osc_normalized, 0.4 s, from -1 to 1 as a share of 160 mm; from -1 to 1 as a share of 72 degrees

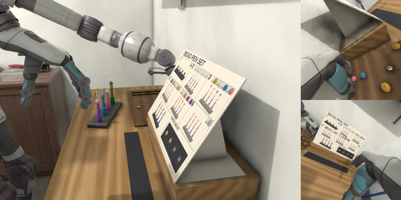R 488 -348 288, 0 0 -100, 100 0 0, 119, tips 21 -14 152, 30 130 154, 6 130 155. L 862 169 43, 18 10 -98, -49 87 0, 18, tips 22 -31 153, 23 -85 155, 8 -54 93. Base. Camera 720 -845 482, -1 93 -37, 100 1 -1

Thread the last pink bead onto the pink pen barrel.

[0.000, 0.000, 0.000, 0.000, 0.000, 0.000, -1.00, 0.000, 0.000, 0.000, 0.000, 0.000, 0.000, 0.000, 0.000, 0.000, 0.001, 0.001, -0.075, 0.000, 0.000, 0.000, 0.70, 0.000, 0.000, 0.000, 0.000, 0.000, 0.000, 0.000, 0.000, 0.000, 0.000, 0.000, 0.000]
